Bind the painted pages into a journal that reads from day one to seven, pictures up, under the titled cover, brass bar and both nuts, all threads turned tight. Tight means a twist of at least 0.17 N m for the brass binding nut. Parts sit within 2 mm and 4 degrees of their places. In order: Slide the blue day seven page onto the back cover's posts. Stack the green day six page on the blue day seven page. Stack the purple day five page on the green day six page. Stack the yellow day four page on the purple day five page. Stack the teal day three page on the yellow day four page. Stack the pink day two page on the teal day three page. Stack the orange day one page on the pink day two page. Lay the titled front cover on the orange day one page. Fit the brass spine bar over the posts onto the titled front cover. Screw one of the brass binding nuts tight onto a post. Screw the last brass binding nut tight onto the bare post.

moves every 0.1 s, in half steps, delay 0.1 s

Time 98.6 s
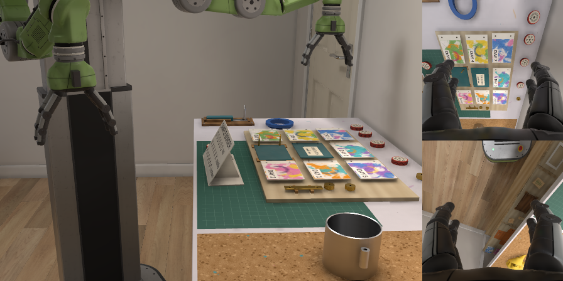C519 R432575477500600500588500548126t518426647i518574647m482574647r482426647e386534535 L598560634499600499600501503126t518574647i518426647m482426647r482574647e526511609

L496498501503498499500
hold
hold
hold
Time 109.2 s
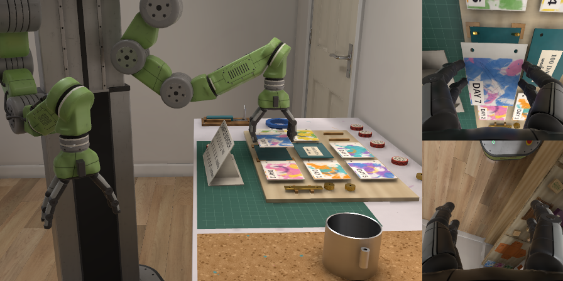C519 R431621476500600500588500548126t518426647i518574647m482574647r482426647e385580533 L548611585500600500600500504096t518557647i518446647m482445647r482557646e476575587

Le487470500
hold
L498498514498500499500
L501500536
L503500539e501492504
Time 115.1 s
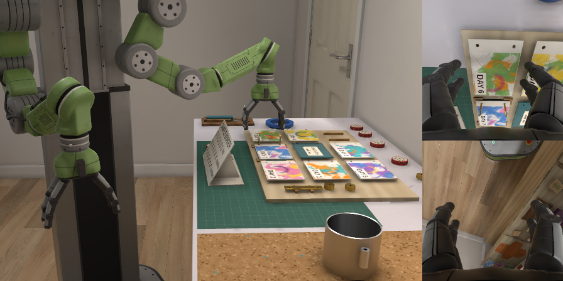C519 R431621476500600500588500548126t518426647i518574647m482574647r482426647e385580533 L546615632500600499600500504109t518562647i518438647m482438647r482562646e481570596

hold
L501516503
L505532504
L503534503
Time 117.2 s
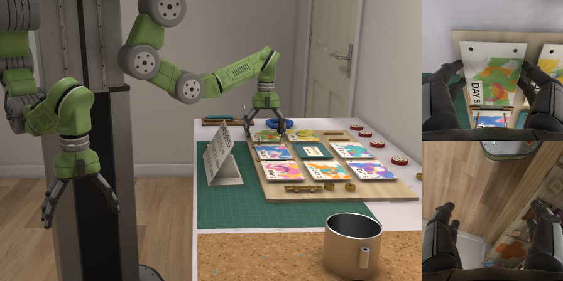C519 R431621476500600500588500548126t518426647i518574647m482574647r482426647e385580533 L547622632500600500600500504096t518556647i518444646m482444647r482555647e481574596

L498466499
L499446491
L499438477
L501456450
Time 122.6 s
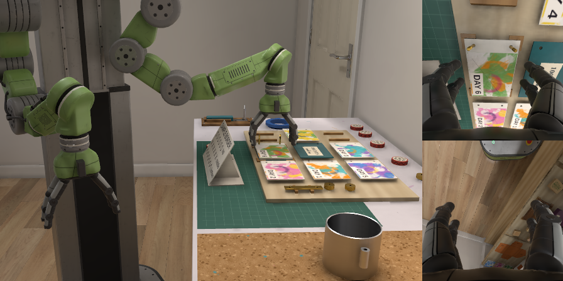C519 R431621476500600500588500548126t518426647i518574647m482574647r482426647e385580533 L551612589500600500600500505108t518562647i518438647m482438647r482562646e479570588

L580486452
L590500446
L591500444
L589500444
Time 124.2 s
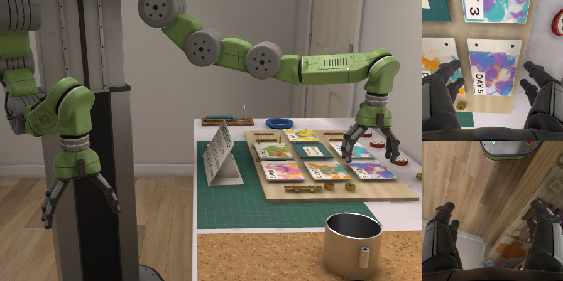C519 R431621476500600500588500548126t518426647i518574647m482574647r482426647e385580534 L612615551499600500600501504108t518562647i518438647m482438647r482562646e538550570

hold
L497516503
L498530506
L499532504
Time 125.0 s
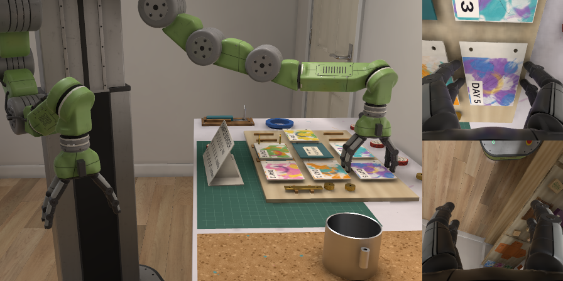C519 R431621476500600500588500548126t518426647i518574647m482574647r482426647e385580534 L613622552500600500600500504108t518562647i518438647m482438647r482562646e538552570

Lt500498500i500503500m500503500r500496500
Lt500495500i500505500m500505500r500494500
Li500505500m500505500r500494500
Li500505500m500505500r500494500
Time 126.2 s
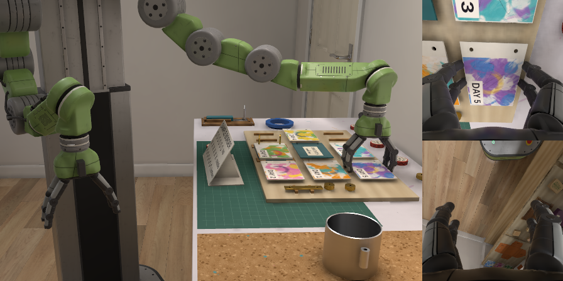C519 R431621476500600500588500548126t518426647i518574647m482574647r482426647e385580534 L613622552500600500600500504096t518556647i518445647m482444646r482556646e538552570

L495460503
L481442509
L462436522
L436456539
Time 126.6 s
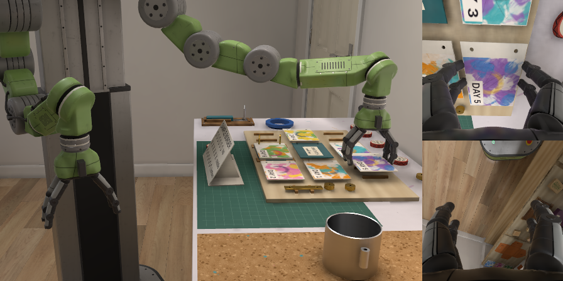C519 R431621476500600500588500548126t518426647i518574647m482574647r482426647e385580534 L612615553500600500600500504096t518556647i518445647m482445647r482556646e536553571

L415482551
L402498558
L402500558
L402500558501500503500
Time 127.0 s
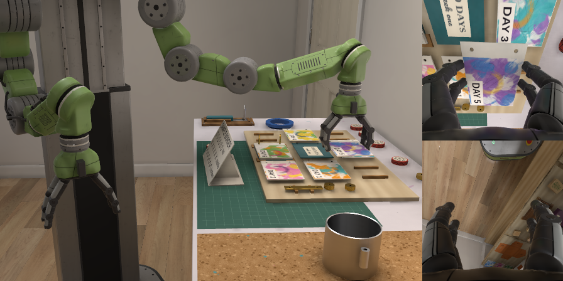C519 R431621476500600500588500548126t518426647i518574647m482574647r482426647e385580534 L593609564502600500600498504095t518556647i518445647m482445647r482556646e516565579

L402500558
L402500558
L402500558
L402502558
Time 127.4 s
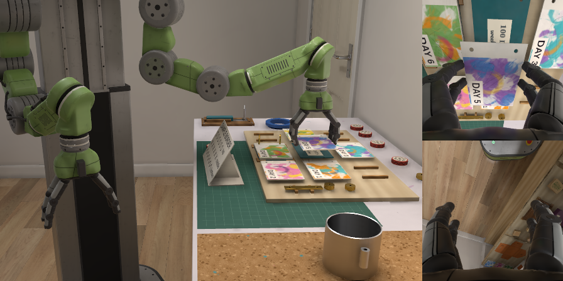C519 R431621476500600500588500548126t518426647i518574647m482574647r482426647e385580533 L573609576502600500600498504095t518556647i518445647m482445647r482556646e496570585

L407502557
L418504550
L431506541
L451510529
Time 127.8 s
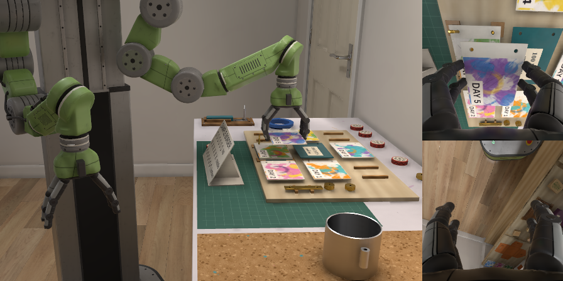C519 R431621476500600500588500548126t518426647i518574647m482574647r482426647e385580533 L554609587502600500600498504095t518556647i518445647m482445647r482556646e479571588

L471510518
L486508510
hold
hold
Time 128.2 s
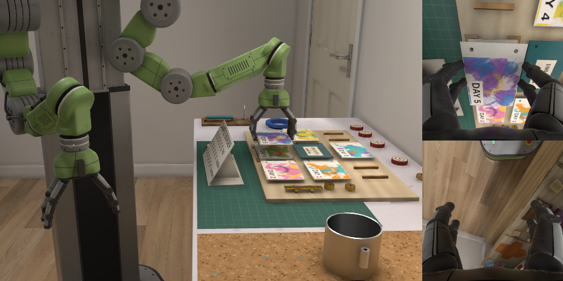C519 R431621476500600500588500548126t518426647i518574647m482574647r482426647e385580533 L549611591501600500600499504095t518556647i518445647m482445647r482556646e475572588

L498498499
hold
L497504501
L497508501500498500500
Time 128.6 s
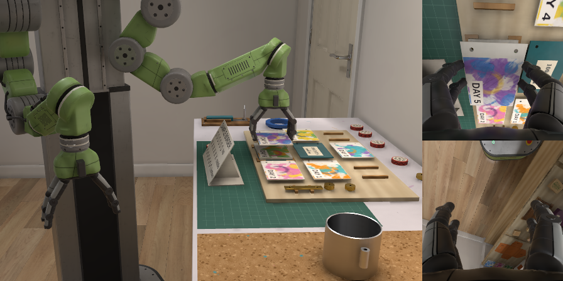C519 R431621476500600500588500548126t518426647i518574647m482574647r482426647e385580533 L549611591500600500600500504095t518556647i518445647m482445647r482556646e475572588

L497510501e498502499
L498512499e498502499
L497514501e498506499
L497514501e498508499
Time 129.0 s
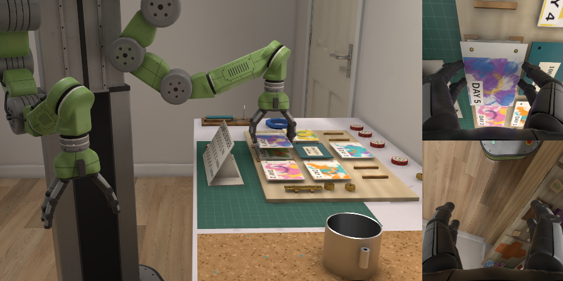C519 R431621476500600500588500548126t518426647i518574647m482574647r482426647e385580533 L549614591500600500600500505095t518556647i518445647m482445647r482556646e475573588

L499514502
L497514501
hold
L497502501
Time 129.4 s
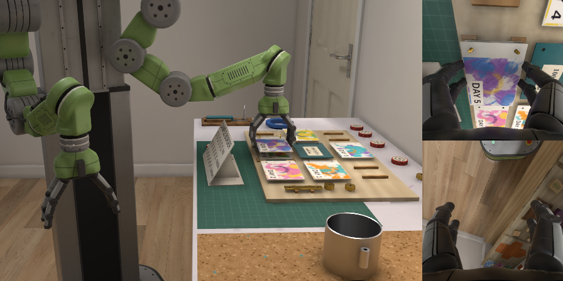C519 R431621476500600500588500548126t518426647i518574647m482574647r482426647e385580533 L549617591500600500600500505095t518556647i518445647m482445647r482556646e475574588

hold
hold
L498506499
L498512499
L499516502
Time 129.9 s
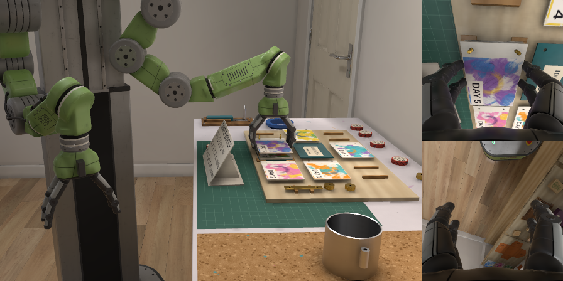C519 R431621476500600500588500548126t518426647i518574647m482574647r482426647e385580533 L549618591500600500600500505095t518556647i518445647m482445647r482556646e474575588

L499516502
hold
hold
hold
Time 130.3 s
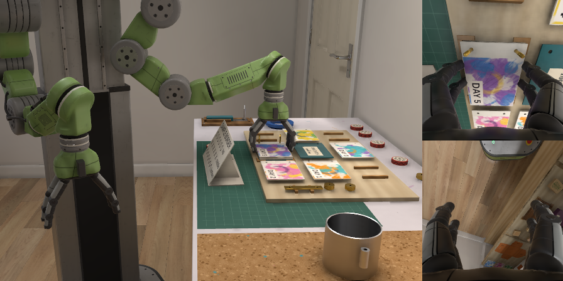C519 R431621476500600500588500548126t518426647i518574647m482574647r482426647e385580533 L549621591500600500600500505095t518556647i518445647m482445647r482556646e474576588

hold
Lt500496501i500506501m500507501r500492501
Lt500501500i500501500m500501500r500500501
Li500499500m500499500r500501500
Lt500501500i500498500m500498500r500501500
Lt500502500i500498500m500498500r500501500
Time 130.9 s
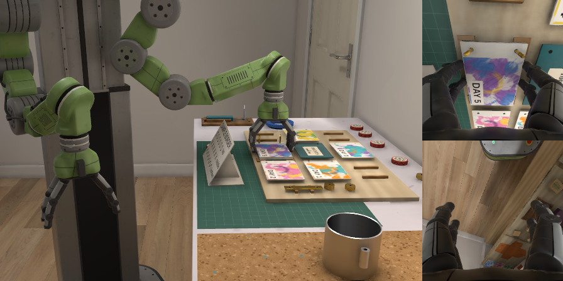C519 R431621476500600500588500548126t518426647i518574647m482574647r482426647e385580533 L549621591500600500600500505098t518558647i518444647m482444646r482558646e474576588

Lt500503500i500497500m500497500r500502500
Lt500503500i500496500m500496500r500504500
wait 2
Li500499500
L497488501
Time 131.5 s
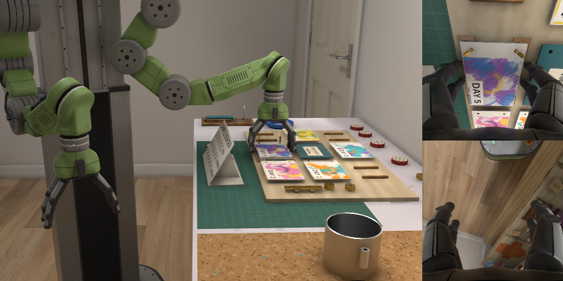C519 R431621476500600500588500548126t518426647i518574647m482574647r482426647e385580533 L549621591500600500600500505107t518562647i518439647m482439647r482562646e474576588

L497466501
L505448510
L517440526
L531454549
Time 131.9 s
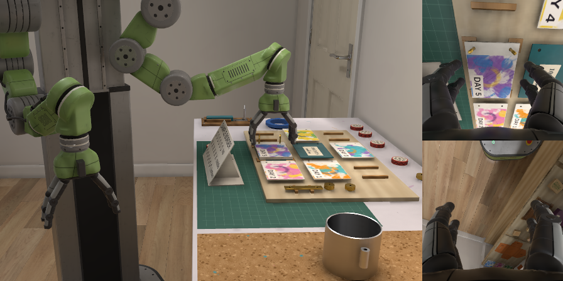C519 R431621476500600500588500548126t518426647i518574647m482574647r482426647e385580533 L550613592501600500600499505107t518562647i518439647m482439647r482562646e475573588

L547478571
L557496585
L558502589
L558502589
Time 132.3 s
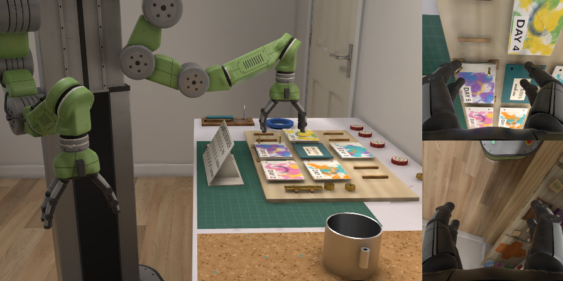C519 R431621476500600500588500548126t518426647i518574647m482574647r482426647e385580533 L562609610499600500600501505107t518562647i518439647m482439647r482562646e490567593

L557500587
L555502584501502498500
L551508579
L539518562
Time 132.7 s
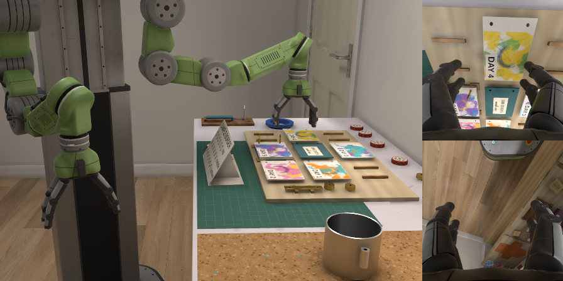C519 R431621476500600500588500548126t518426647i518574647m482574647r482426647e385580533 L574610627499600499600501504107t518562647i518439647m482439647r482562646e505564602

L525526541
L512522521
hold
hold
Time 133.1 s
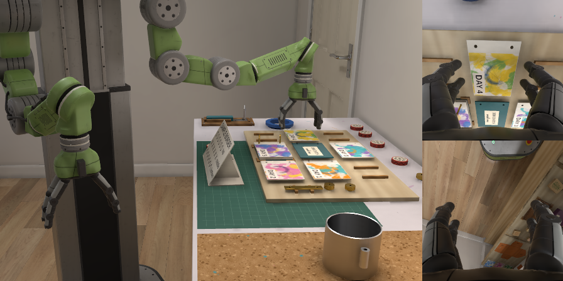C519 R431621476500600500588500548126t518426647i518574647m482574647r482426647e385580533 L578615633499600499600501504107t518562647i518439647m482439647r482562646e508565605

L498498499
hold
L499508502
L497524501
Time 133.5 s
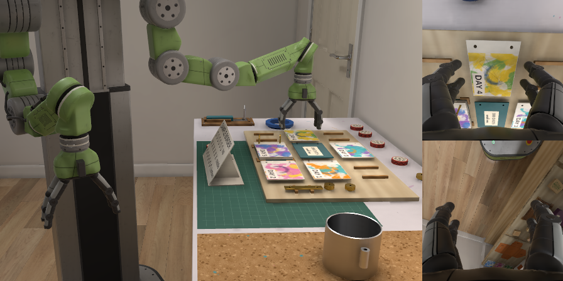C519 R431621476500600500588500548126t518426647i518574647m482574647r482426647e385580533 L578615633500600500600500504107t518562647i518439647m482439647r482562646e508566605

L498532499
L498530499
L497518501
L497508501
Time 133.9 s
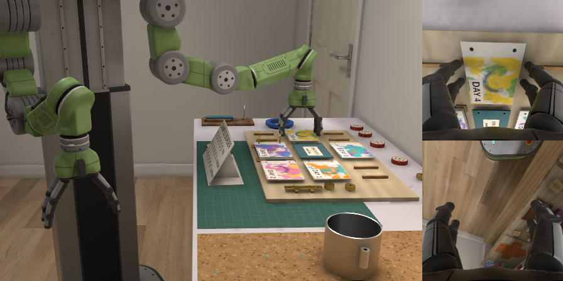C519 R431621476500600500588500548126t518426647i518574647m482574647r482426647e385580533 L578621633500600500600500504107t518562647i518439647m482439647r482562646e508568605

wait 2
Lt500497500i500503500m500503500r500497500
Lt500495500i500505500m500505500r500494500
Lt500495500m500505500
Li500505500m500505500r500494500
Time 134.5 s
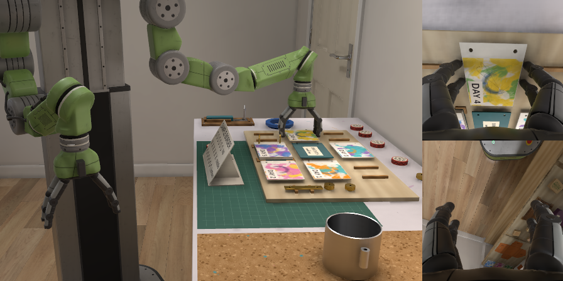C519 R431621476500600500588500548126t518426647i518574647m482574647r482426647e385580533 L578622633500600500600500504102t518558647i518441646m482441646r482559646e508569605

Lt500498500i500505500m500505500
Lt500498500m500501500r500499500
Lt500501500i500503501m500503501r500497501
Lt500497500i500508501m500508501r500490501
Lt500493501i500514501m500514501r500485501
L498500499t500492501i500515501m500515501r500484501
L498496499
L498484499
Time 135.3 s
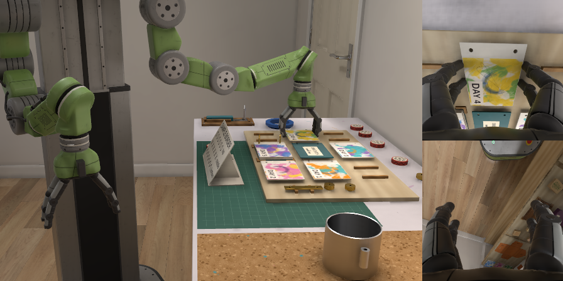C519 R431621476500600500588500548126t518426647i518574647m482574647r482426647e385580533 L578622633500600500600500504096t518556647i518444646m482444647r482556646e508569605

L496466499i500513501
L492446493
L485436481
L469454457
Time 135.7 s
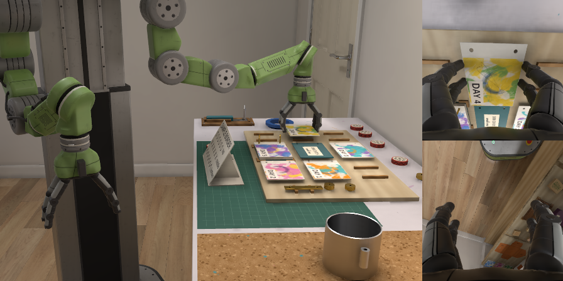C519 R431621476500600500588500548126t518426647i518574647m482574647r482426647e385580533 L578615633500600500600500504095t518556647i518445647m482445647r482556646e507566604

L455478436
L446494425
L444498424
L445500422499500502500
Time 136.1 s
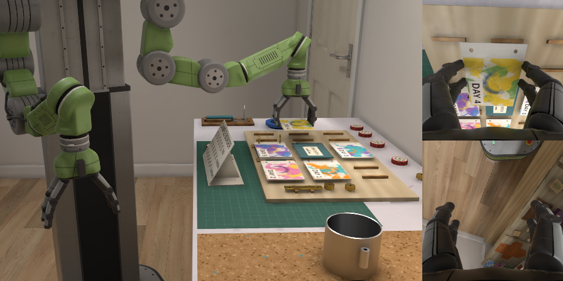C519 R431621476500600500588500548126t518426647i518574647m482574647r482426647e385580533 L570609620501600500600499504095t518556647i518445647m482445647r482556646e498566598

L445500422
L445500422
L446502425
L451504435
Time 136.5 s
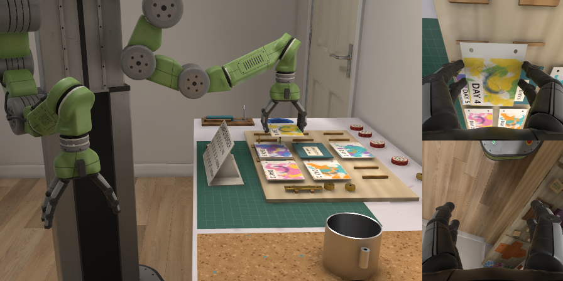C519 R431621476500600500588500548126t518426647i518574647m482574647r482426647e385580533 L558609604501600501600499504095t518556647i518445647m482445647r482556646e485569591

L460506446
L472508462
L484510478
L492506491
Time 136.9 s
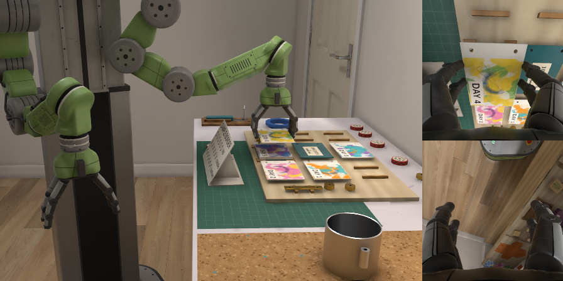C519 R431621476500600500588500548126t518426647i518574647m482574647r482426647e385580533 L550610592500600501600500504095t518556647i518445647m482445647r482556646e476571588

L496502499
hold
hold
L498502499
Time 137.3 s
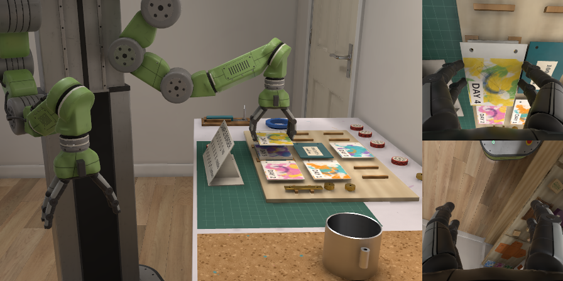C519 R431621476500600500588500548126t518426647i518574647m482574647r482426647e385580533 L549611591500600500600500504095t518556647i518445647m482445647r482556646e476571588

L498506499
L497510501
L497512501
L499514502
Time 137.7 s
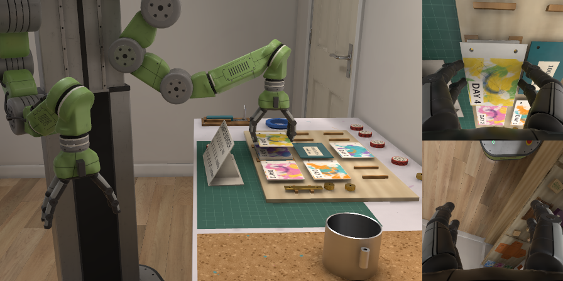C519 R431621476500600500588500548126t518426647i518574647m482574647r482426647e385580533 L549613591500600500600500504095t518556647i518445647m482445647r482556646e475573588

L499514502
L497514501
L497512501
L497508501
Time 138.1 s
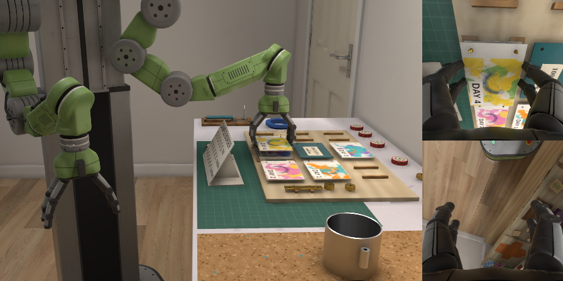C519 R431621476500600500588500548126t518426647i518574647m482574647r482426647e385580533 L549616591500600500600500504095t518556647i518445647m482445647r482556646e475575588

hold
hold
hold
L498504499
L498510499
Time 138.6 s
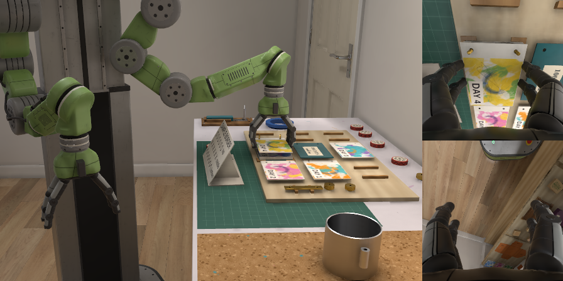C519 R431621476500600500588500548126t518426647i518574647m482574647r482426647e385580533 L549617591500600500600500504095t518556647i518445647m482445647r482556646e475575588

L499512502
L499512502
hold
hold
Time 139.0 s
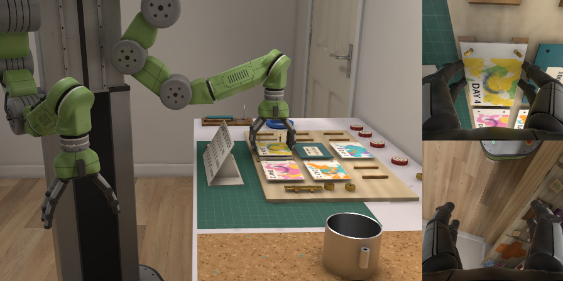C519 R431621476500600500588500548126t518426647i518574647m482574647r482426647e385580533 L549620591500600500600500504095t518556647i518445647m482445647r482556646e475576588

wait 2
Lt500497501i500506501m500507501r500492501
Lt500499500i500500501m500500501r500500501
Lt500501500i500499500m500499500r500501500
Lt500502500i500499500m500499500r500501500
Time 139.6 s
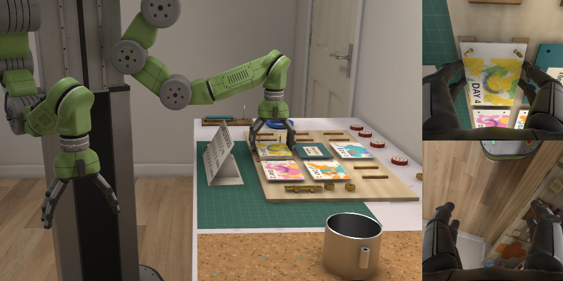C519 R431621476500600500588500548126t518426647i518574647m482574647r482426647e385580533 L549620591500600500600500504098t518557647i518443647m482443647r482557647e475576588

Lt500502500i500498500m500498500r500502500
Lt500503500i500497500m500497500r500503500
Lt500503500i500496500m500496500r500504500
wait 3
L497488501
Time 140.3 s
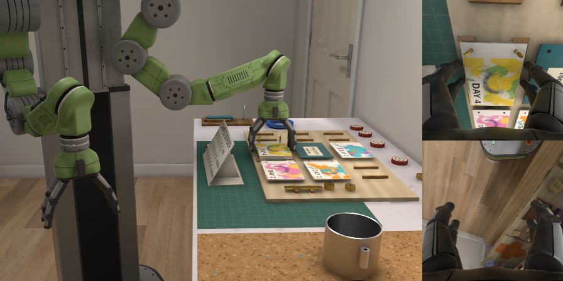C519 R431621476500600500588500548126t518426647i518574647m482574647r482426647e385580533 L549620591500600500600500504107t518562647i518439647m482439647r482562647e475577588

L497466501
L510450501
L533444502
L560458502
